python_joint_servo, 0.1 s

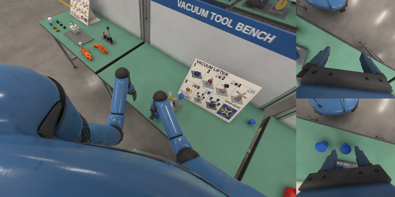R joints -42 20 78 0 -98 37, 438 105 62, 0 0 -100, -9 100 0, 56. L joints 18 9 104 0 -113 -18, 460 337 121, 0 0 -100, 0 100 0, 94. Torso joints 741. Base. Camera 93 27 851, 47 20 -86, 39 -92 0
right.servo_j([-0.732, 0.355, 1.355, -0.003, -1.713, 0.640])
right.gripper.move(0.056)
left.servo_j([0.307, 0.155, 1.822, -0.001, -1.978, -0.308])
left.gripper.move(0.094)
torso.move(0.741)
base.move(0.000, 0.000, 0.000)

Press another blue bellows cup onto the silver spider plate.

right.servo_j([-0.732, 0.357, 1.351, 0.004, -1.709, 0.631])
